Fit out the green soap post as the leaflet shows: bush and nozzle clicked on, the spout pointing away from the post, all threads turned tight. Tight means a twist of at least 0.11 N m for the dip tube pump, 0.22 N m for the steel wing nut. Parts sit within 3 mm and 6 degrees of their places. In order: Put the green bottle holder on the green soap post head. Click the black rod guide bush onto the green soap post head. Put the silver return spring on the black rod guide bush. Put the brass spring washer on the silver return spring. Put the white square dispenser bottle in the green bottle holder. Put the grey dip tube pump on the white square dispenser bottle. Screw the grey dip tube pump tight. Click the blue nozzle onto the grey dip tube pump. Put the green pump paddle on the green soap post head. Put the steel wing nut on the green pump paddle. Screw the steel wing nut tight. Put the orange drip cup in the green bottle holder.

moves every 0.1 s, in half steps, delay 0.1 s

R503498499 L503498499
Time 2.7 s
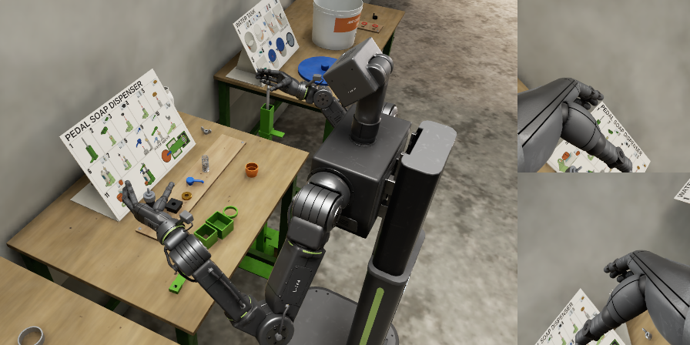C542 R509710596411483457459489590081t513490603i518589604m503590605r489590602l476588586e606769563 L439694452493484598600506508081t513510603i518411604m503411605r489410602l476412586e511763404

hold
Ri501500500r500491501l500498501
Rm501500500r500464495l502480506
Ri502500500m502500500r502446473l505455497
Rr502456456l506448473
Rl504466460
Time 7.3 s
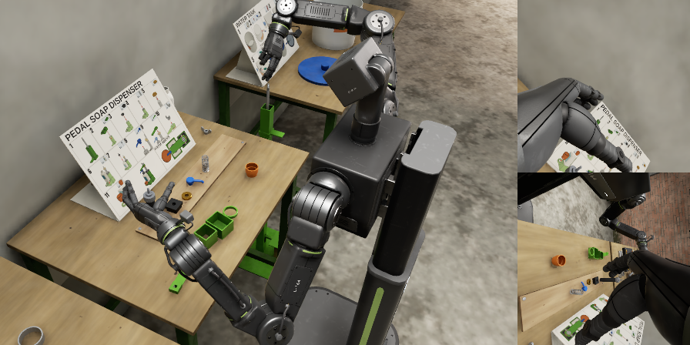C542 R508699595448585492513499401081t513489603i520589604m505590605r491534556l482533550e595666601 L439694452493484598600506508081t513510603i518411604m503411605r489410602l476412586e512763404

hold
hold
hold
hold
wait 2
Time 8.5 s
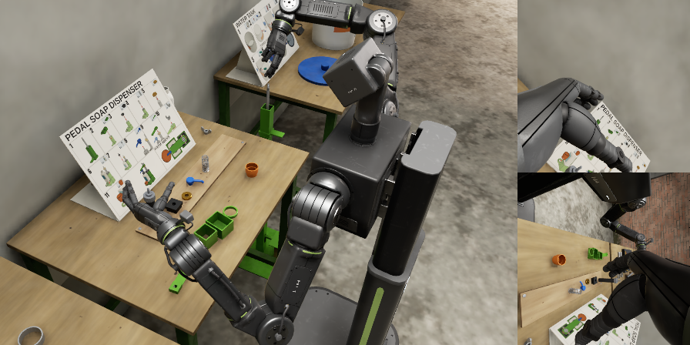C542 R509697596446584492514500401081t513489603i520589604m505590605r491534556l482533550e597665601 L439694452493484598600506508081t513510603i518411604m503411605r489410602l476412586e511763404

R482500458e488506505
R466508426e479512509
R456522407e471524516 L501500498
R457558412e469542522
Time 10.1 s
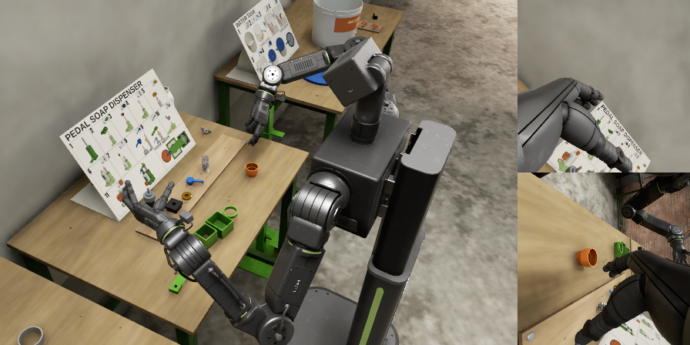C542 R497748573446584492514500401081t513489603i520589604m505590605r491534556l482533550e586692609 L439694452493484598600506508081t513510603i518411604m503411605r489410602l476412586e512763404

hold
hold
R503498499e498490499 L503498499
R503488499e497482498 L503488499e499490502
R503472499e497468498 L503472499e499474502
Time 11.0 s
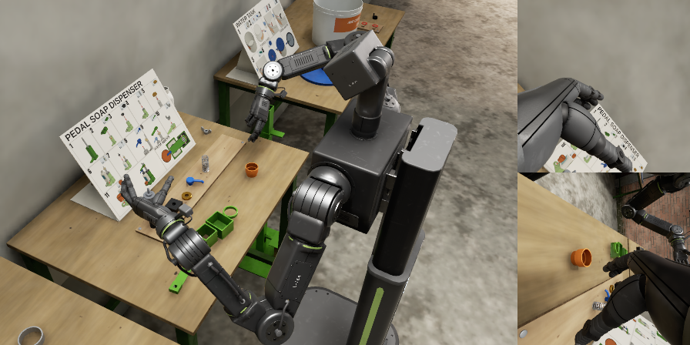C542 R497744573446584492514500401081t513489603i520589604m505590605r491534556l482533550e586686609 L439690452493484598600506508081t513510603i518411604m503411605r489410602l476412586e511757404

R501446498e497446501 L501446498e500446500
R501462498e496454500 L501462498e509456505
hold
L503492499
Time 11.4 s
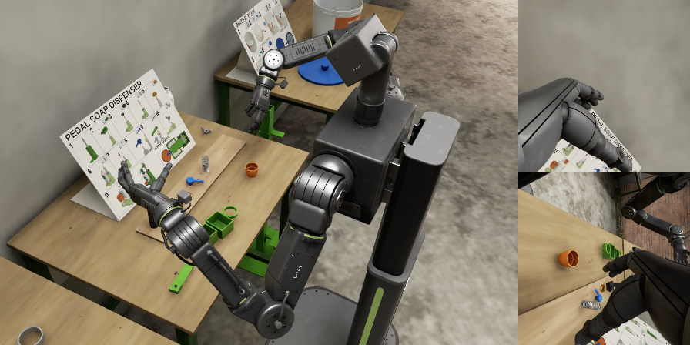C542 R497733573446584492514500401081t513489603i520589604m505590605r491534556l482533550e586677609 L439679452493484598600506508081t513510603i518411604m503411605r489410602l476412586e511748404

hold
hold
hold
R503498499 B499499506
B497498517
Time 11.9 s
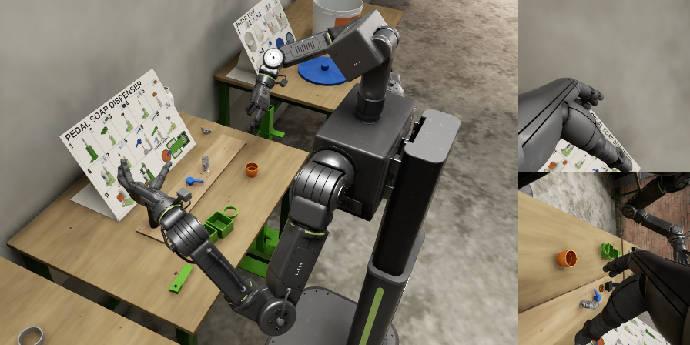C542 R497732573446584492514500401081t513489603i520589604m505590605r491534556l482533550e586675609 L439678452493484598600506508081t513510603i518411604m503411605r489410602l476412586e512747404

B494497529
B492495540
B490494550
B488493559
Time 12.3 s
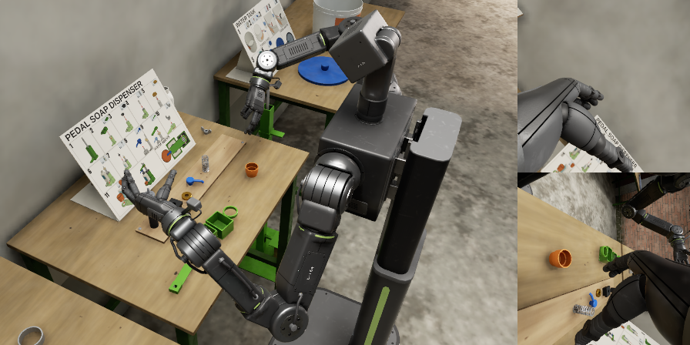C542 R493732566447584488522500402081t513489603i520589604m505590605r491534556l482533550e578675609 L444678441486484598599506515081t513510603i518411604m503411605r489410602l476412586e520747399

B487492567
B486491573
B485490577
B485490579
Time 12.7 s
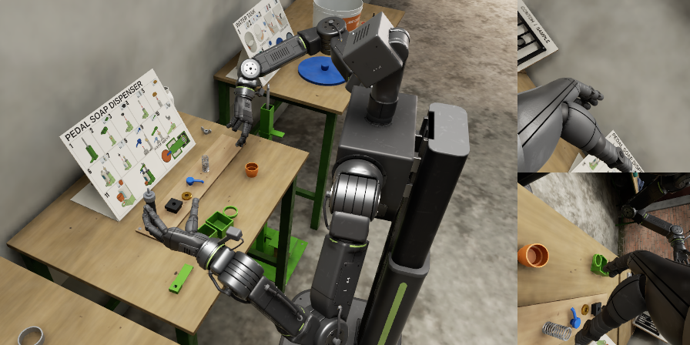C542 R484732549450584478540500408081t513489603i520589604m505590605r491534556l482533550e559675607 L460678417467484593594506534081t513510603i518411604m503411605r489410602l476412586e543747390

B485490579
B485490578
B486491574
B487492568
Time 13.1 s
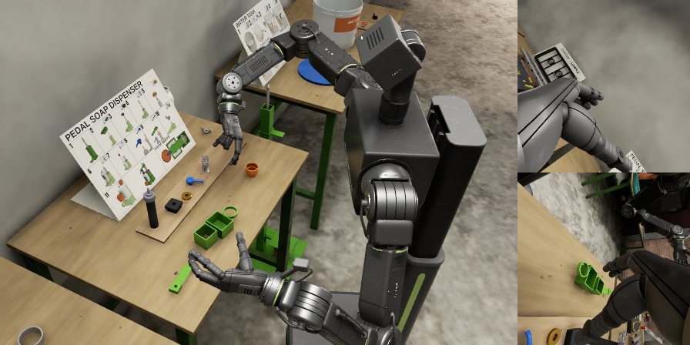C542 R478732526457584467561500420081t513489603i520589604m505590605r491534556l482533550e537675600 L486678392446484583583506555081t513510603i518411604m503411605r489410602l476412586e572747385

B488493561
B489493552
B492495542
B494496531
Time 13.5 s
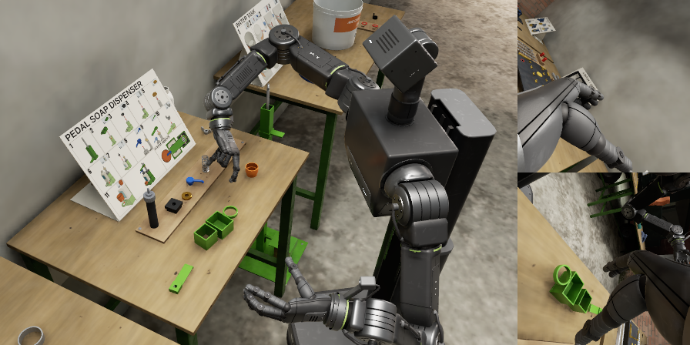C542 R477732507464584460574500433081t513489603i520589604m505590605r491534556l482533550e521675591 L509678377432484571572506570081t513510603i518411604m503411605r489410602l476412586e595747386

B496498519
R500500500
hold
hold
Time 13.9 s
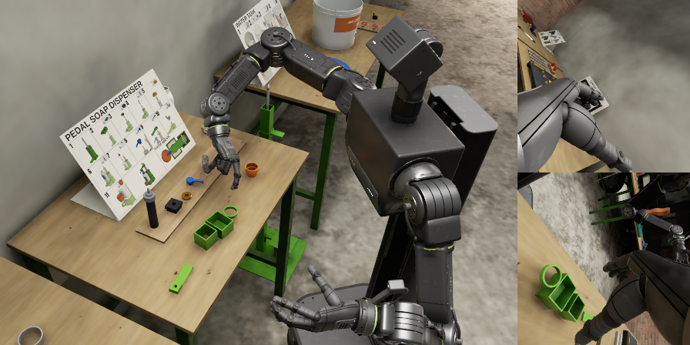C542 R477732500466584457578500438081t513489603i520589604m505590605r491534556l482533550e516675587 L518678373428484567567506574081t513510603i518411604m503411605r489410602l476412586e603747388

hold
hold
hold
Re501510503
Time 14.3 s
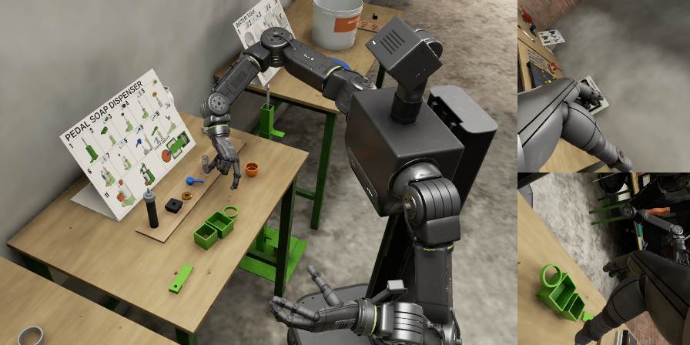C542 R477732500466584457578500438081t513489603i520589604m505590605r491534556l482533550e517675588 L518678373428484567567506574081t513510603i518411604m503411605r489410602l476412586e603747388

Re502530505
Re502550508
Re502558508
Re505562507 Le498500499
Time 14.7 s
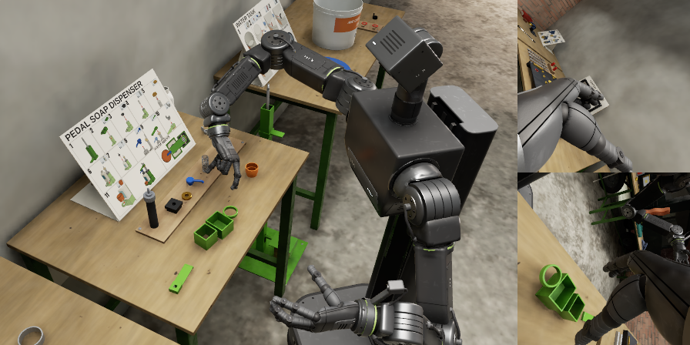C542 R477732500466584457578500438081t513489603i520589604m505590605r491534556l482533550e517679588 L518678373428484567567506574081t513510603i518411604m503411605r489410602l476412586e603747388

Re505562503
Re504562500
Re505562498
Re506564497
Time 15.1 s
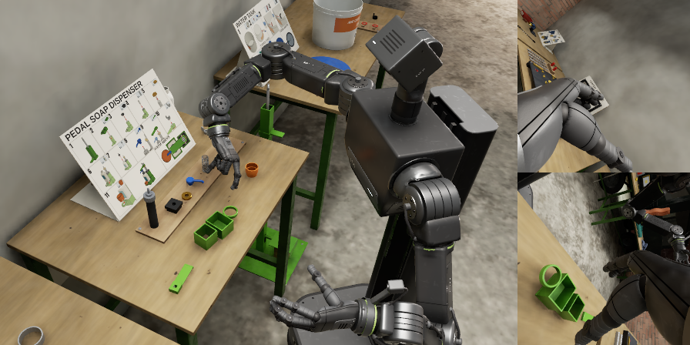C542 R477732500466584457578500438081t513489603i520589604m505590605r491534556l482533550e518689589 L518678373428484567567506574081t513510603i518411604m503411605r489410602l476412586e603747388

Re505566491
Re505556491
hold
hold
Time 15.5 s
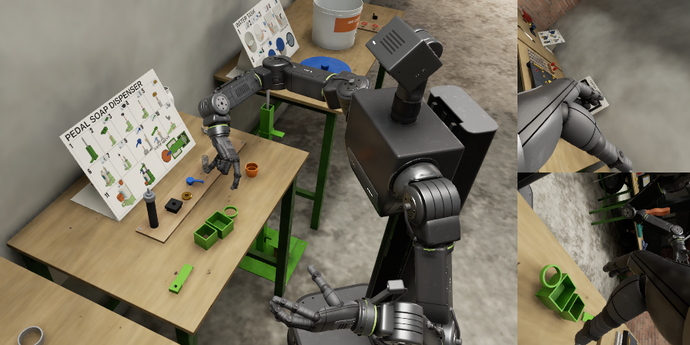C542 R477732501466584457578500438081t513489603i520589604m505590605r491534556l482533550e519699588 L518678373428484567567506574081t513510603i518411604m503411605r489410602l476412586e603747388

hold
hold
hold
R504512493t500501500i500499500m500499500
R506526485
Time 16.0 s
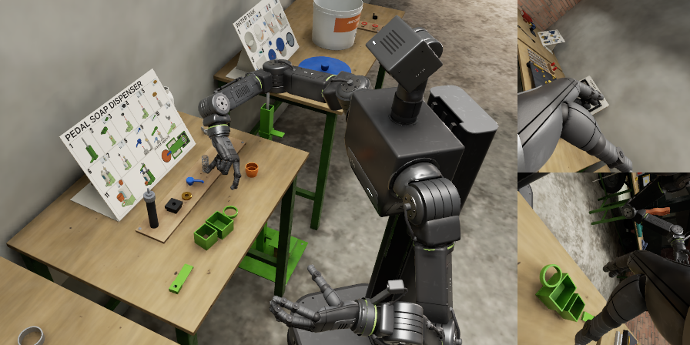C542 R477732501466584457578500438081t513489603i520589604m505590605r491534556l482533550e519701588 L518678373428484567567506574081t513510603i518411604m503411605r489410602l476412586e603747388

R510550474
R513568464500498500500
R513574459
R514572462
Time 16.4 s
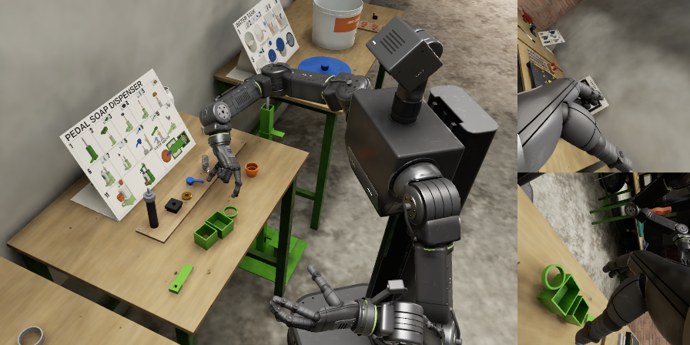C542 R478739497466584457578500438081t513491603i520588604m505589605r491534556l482533550e518704586 L518678373428484567567506574081t513510603i518411604m503411605r489410602l476412586e603747388

R512556470
R510540478
R507524488
hold
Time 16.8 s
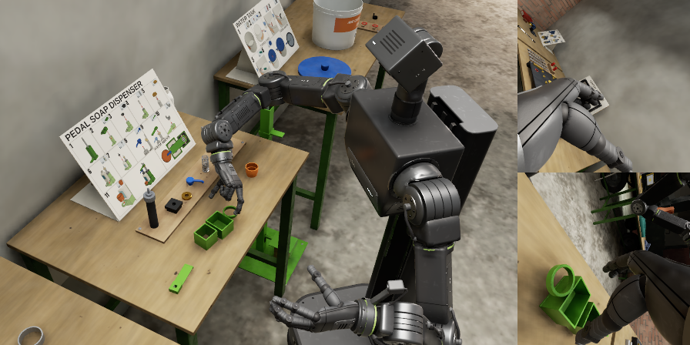C542 R480749491467584457579500438081t513490603i520588604m505589605r491534556l482533550e517709583 L518678373428484567567506574081t513510603i518411604m503411605r489410602l476412586e603747388

hold
hold
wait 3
R495514493
R486532483
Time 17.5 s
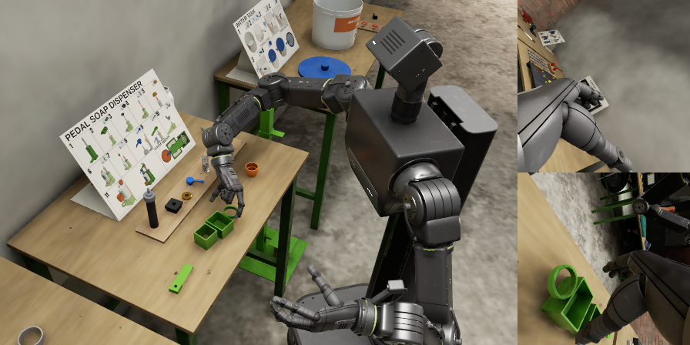C542 R480751490467584457579500438081t513490603i520588604m505589605r491534556l482533550e517710582 L518678373428484567567506574081t513510603i518411604m503411605r489410602l476412586e603747388

R480548475
R477554471
R480550475501500503500
R484542480
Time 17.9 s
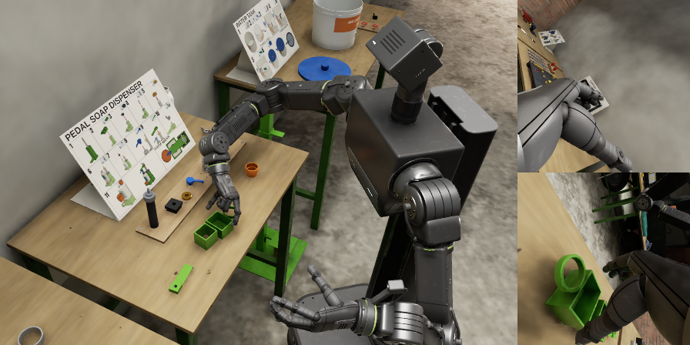C542 R477757487467584457579499438081t513490603i520588604m505589605r491534556l482533550e515713577 L518678373428484567567506574081t513510603i518411604m503411605r489410602l476412586e603747388

R491526488
hold
R501504498
hold
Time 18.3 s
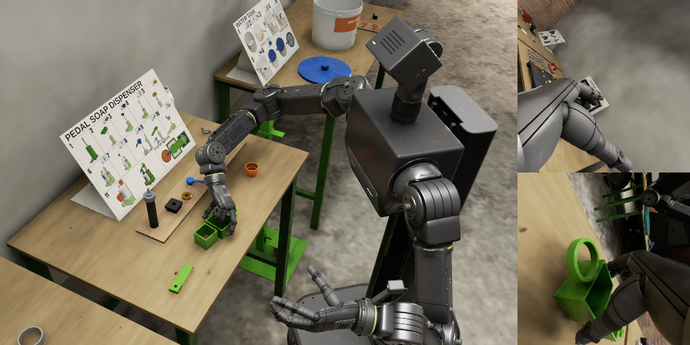C542 R475763484466584457579500439081t513490603i520588604m505589605r491534556l482533550e514716574 L518678373428484567567506574081t513510603i518411604m503411605r489410602l476412586e603747388

hold
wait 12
Rt500509501i500492501m500495500
hold
Rt500508501i500493501m500495500
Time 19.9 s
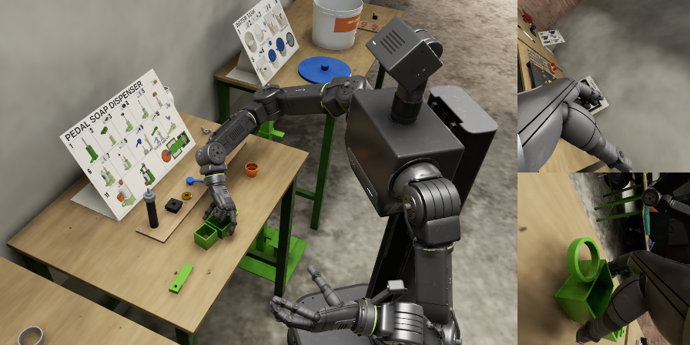C542 R475763484466584457579501438078t513495604i520584605m505586605r491534556l482533550e514716574 L518678373428484567567506574081t513510603i518411604m503411605r489410602l476412586e603747388

Rt500506500i500495500m500495500
Rt500506500i500495500m500495500
Rt500506500i500496500m500495500
Rt500501500i500495500m500495500
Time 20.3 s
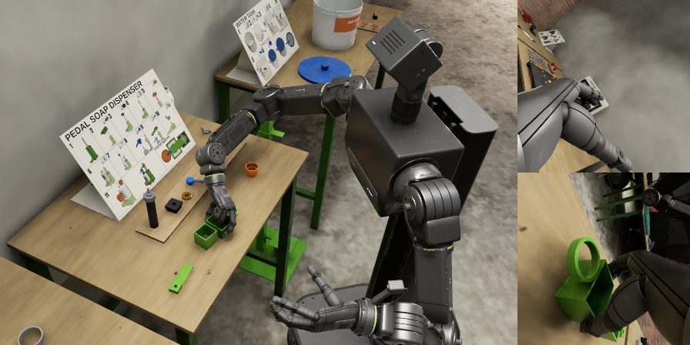C542 R475763484466584457579501438064t513502604i520576605m505580605r491534556l482533550e514716574 L518678373428484567567506574081t513510603i518411604m503411605r489410602l476412586e603747388

Ri500499500m500495500
Rm500495500
Rm500495500
Rt500508501i500497500m500498500
Rt501525499i499488500m500490499r500500498l500500498
Rt502541493i499480499m500482497
Rt503546488i499477498m500478495r500500497
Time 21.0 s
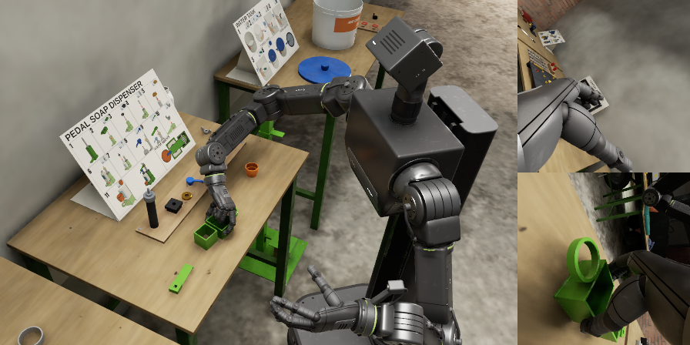C542 R475763484466584457579501438061t513502604i520575605m505575605r491534556l482533550e514716574 L518678373428484567567506574081t513510603i518411604m503411605r489410602l476412586e603747388

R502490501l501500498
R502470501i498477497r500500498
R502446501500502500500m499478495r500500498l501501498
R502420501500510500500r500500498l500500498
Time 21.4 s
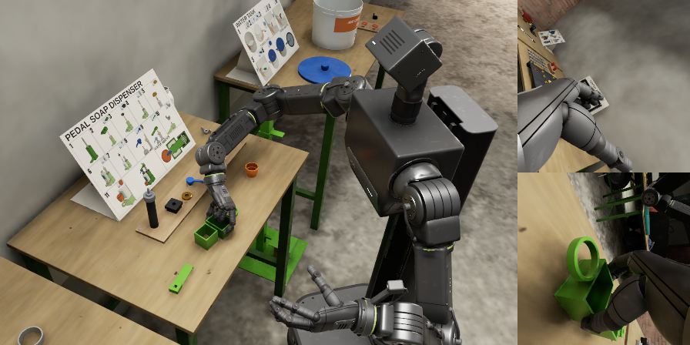C542 R475762484466584457579501438058t513504605i521575605m506575605r492534553l482533547e514716574 L518678373428484567567506574081t513510603i518411604m503411605r489410602l476412586e603747388

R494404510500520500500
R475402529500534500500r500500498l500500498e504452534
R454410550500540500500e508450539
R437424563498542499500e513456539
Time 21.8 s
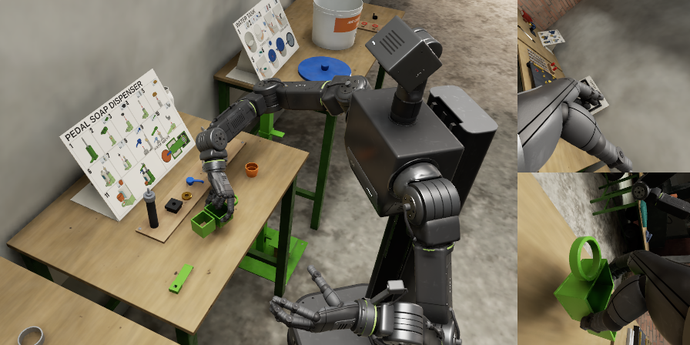C542 R474751485463584460574501433058t514505605i520575605m505575605r492534551l482533545e513711577 L518678373428484567567506574081t513510603i518411604m503411605r489410602l476412586e603747388

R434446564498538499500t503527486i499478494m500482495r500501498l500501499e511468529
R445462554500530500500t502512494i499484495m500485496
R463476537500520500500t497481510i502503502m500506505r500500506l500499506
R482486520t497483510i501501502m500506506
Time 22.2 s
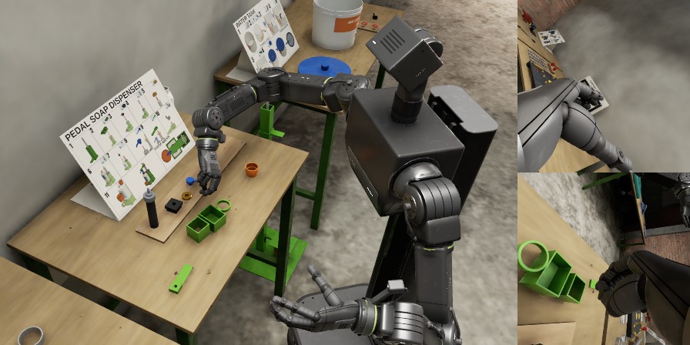C542 R464739495456584469558500418000t515547594i519551603m505548599r492534549l482534544e515704583 L518678373428484567567506574081t513510603i518411604m503411605r489410602l476412586e603747388

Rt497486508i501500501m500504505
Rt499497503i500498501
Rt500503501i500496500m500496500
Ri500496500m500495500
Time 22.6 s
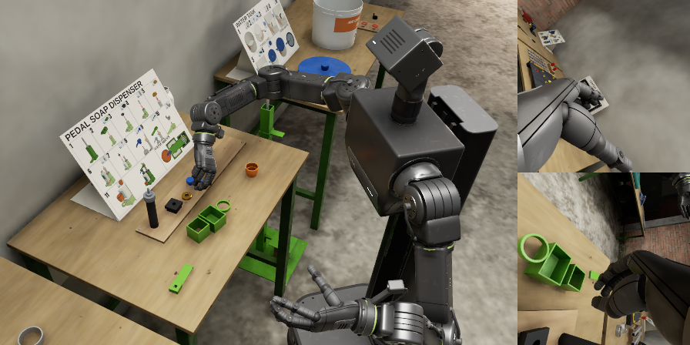C542 R460737498454584472552500415006t513532604i520551605m505550605r492534555l482533550e516703584 L518678373428484567567506574081t513510603i518411604m503411605r489410602l476412586e603747388

Rt500498500i500501500m500502500
Rt500488500i500508500m500509500
Rt500483500i500514500m500515500
Rt500480500i500517500m500518500
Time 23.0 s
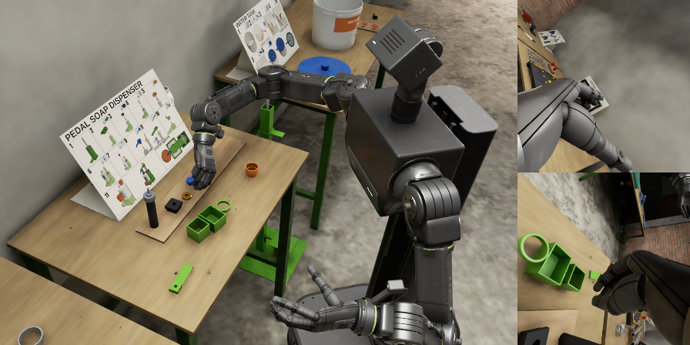C542 R460737498454584472552500415007t513531605i520551605m505550605r492534555l482533550e516703584 L518678373428484567567506574081t513510603i518411604m503411605r489410602l476412586e603747388

Rt500480500i500518500m500518500
Rt500481500i500518500m500518500
Rt500481500i500518500m500518500
Rt500483499m500517500
